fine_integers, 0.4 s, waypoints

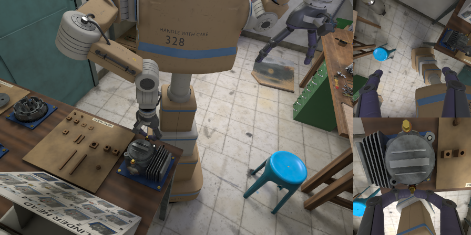R 333 -164 99, 0 1 -100, -55 -83 0, 5, tips 0 -11 130, 0 11 131. L 345 221 485, 0 0 -100, 0 -100 0, 126, tips 0 75 146, 0 -74 147. Base. Camera 841 -165 790, -66 14 -74, 9 99 10
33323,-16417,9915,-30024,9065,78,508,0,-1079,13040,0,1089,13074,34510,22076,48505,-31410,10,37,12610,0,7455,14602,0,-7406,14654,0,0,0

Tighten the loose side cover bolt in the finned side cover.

33404,-16494,9889,-23390,20954,21,0,0,56,12237,0,-664,11865,34506,22111,48506,-31400,8,55,12610,0,7457,14601,0,-7406,14654,4,1,0
